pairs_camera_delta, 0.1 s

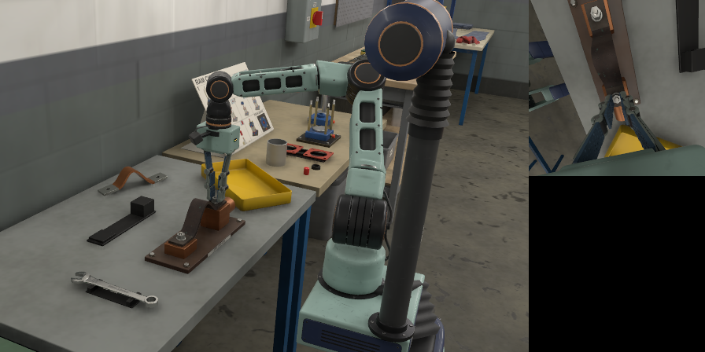R -126 43 1497, -6 93 36, -92 -20 34, 16. Base. Camera 704, 7 -93 -37

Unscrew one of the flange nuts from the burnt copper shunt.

position x=-1 y=-1 z=+1 rotation rx=+1.8 ry=-26.0 rz=-10.3 grip=-7
